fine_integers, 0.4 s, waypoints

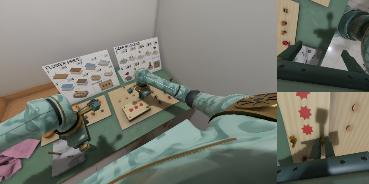R 431 -229 892, 0 -1 -100, 96 29 -1, 12. L 286 102 1033, 0 0 -100, -100 -10 0, 110. Base. Camera 109 -34 1442, 54 -28 -79, -46 -89 0
43074,-22850,89238,18662,25256,-122,1191,28611,10207,103252,23271,-21091,72,11000,0,0,0

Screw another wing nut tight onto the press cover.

43085,-22871,89217,19584,24500,-112,249,28619,10193,103252,23272,-21091,70,11000,12,-2,-1
